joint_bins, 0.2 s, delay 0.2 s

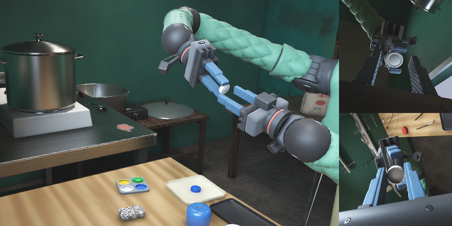R joints -58 130 64 99 162 -40 38, 825 -133 313, 17 88 -44, -26 -39 -88, 27. L joints 62 24 -48 94 140 -39 132, 820 -106 297, -5 -97 24, 97 -11 -23, 44. Torso joints 549. Camera 1543 401 507, -69 -67 -29, -71 71 4

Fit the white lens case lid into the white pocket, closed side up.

128 128 128 128 128 128 128 52 128 128 128 128 128 128 128 103 128
